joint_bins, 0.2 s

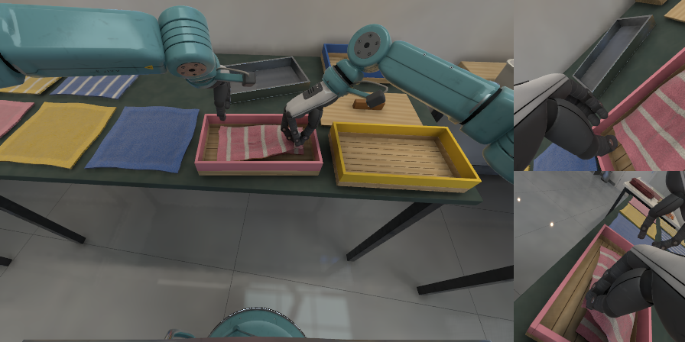R joints 87 31 -74 76 108 -75 -46, 545 -99 84, -16 0 -99, 3 100 0, 0, tips 14 41 124, 21 47 124, 4 53 125. L joints 112 26 -103 97 -119 70 -100, 603 80 128, 0 0 -100, -100 1 0, 26, tips 15 -26 124, 21 -67 125, 4 -67 125. Torso joints 207. Base. Head 0 55. Camera 184 0 469, 57 0 -82, 0 -100 0

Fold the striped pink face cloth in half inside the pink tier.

133 125 131 119 130 121 125 0 128 128 128 128 128 128 128 128 128 128 128 128 128 128 128 128 70 128 128 128 128 128 128 128 128 128 128 128 128 128 128 128
